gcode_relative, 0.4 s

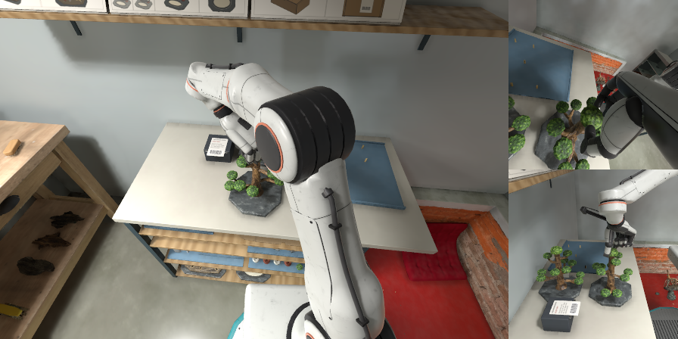R 559 169 230, 11 -6 -99, -50 -86 -1, 27, tips 23 33 155, 24 100 157, 9 62 97, -14 59 86, -31 57 78. Base. Camera 18 160 786, 65 2 -76, 3 -100 0

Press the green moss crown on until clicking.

G91 G1 X-1.0 Y0.1 Z-6.2 A-0.1 B0.2 C-0.1 S12.6
M100 (thumb) -0.3 2.4 -1.4
M100 (index) 0.0 -2.1 -1.2
M100 (middle) 0.0 1.0 -2.4
M100 (ring) -0.8 0.8 -1.8
M100 (little) -0.2 0.6 -1.1
